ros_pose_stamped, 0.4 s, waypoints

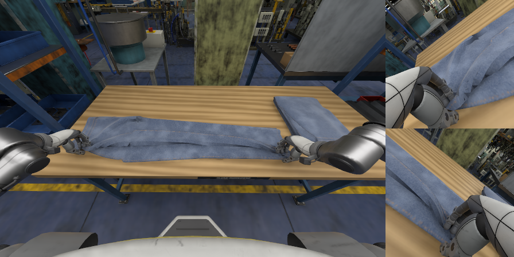R 410 -390 29, 2 0 -100, 100 0 2, 26, tips 15 30 134, 25 71 136, 7 72 135, -11 72 131. L 443 489 30, 2 0 -100, -100 -1 -2, 17, tips 16 -35 134, 24 -69 135, 7 -68 135, -11 -64 132. Base. Head 0 49. Camera 130 0 525, 66 0 -75, 0 -100 0
right_pose: {position: {x: 0.4103, y: -0.3899, z: 0.0292}, orientation: {x: 0.707, y: 0.707, z: 0.009, w: 0.007}}
right_gripper: {position: 0.0255}
right_thumb: {thumb_x: 0.0151, thumb_y: 0.0298, thumb_z: 0.1344}
right_index: {index_x: 0.0251, index_y: 0.0714, index_z: 0.1357}
right_middle: {middle_x: 0.0068, middle_y: 0.0716, middle_z: 0.1353}
right_ring: {ring_x: -0.0111, ring_y: 0.0720, ring_z: 0.1309}
left_pose: {position: {x: 0.4427, y: 0.4894, z: 0.0297}, orientation: {x: -0.710, y: 0.705, z: -0.009, w: 0.008}}
left_gripper: {position: 0.0174}
left_thumb: {thumb_x: 0.0160, thumb_y: -0.0350, thumb_z: 0.1337}
left_index: {index_x: 0.0244, index_y: -0.0691, index_z: 0.1353}
left_middle: {middle_x: 0.0065, middle_y: -0.0681, middle_z: 0.1353}
left_ring: {ring_x: -0.0111, ring_y: -0.0642, ring_z: 0.1317}
base: {forward: 0.0000, left: 0.0000, turn_left: 0.000}
head: {pan: -0.001, tilt: 0.849}

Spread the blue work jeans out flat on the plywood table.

right_pose: {position: {x: 0.3912, y: -0.3898, z: 0.0432}, orientation: {x: 0.707, y: 0.707, z: 0.001, w: 0.000}}
right_gripper: {position: 0.0254}
right_thumb: {thumb_x: 0.0151, thumb_y: 0.0294, thumb_z: 0.1345}
right_index: {index_x: 0.0243, index_y: 0.0721, index_z: 0.1352}
right_middle: {middle_x: 0.0068, middle_y: 0.0723, middle_z: 0.1350}
right_ring: {ring_x: -0.0111, ring_y: 0.0719, ring_z: 0.1309}
left_pose: {position: {x: 0.4223, y: 0.4901, z: 0.0444}, orientation: {x: -0.710, y: 0.704, z: -0.001, w: 0.000}}
left_gripper: {position: 0.0243}
left_thumb: {thumb_x: 0.0152, thumb_y: -0.0306, thumb_z: 0.1345}
left_index: {index_x: 0.0244, index_y: -0.0698, index_z: 0.1352}
left_middle: {middle_x: 0.0065, middle_y: -0.0706, middle_z: 0.1352}
left_ring: {ring_x: -0.0111, ring_y: -0.0716, ring_z: 0.1317}
base: {forward: -0.0001, left: 0.0000, turn_left: 0.000}
head: {pan: -0.002, tilt: 0.849}
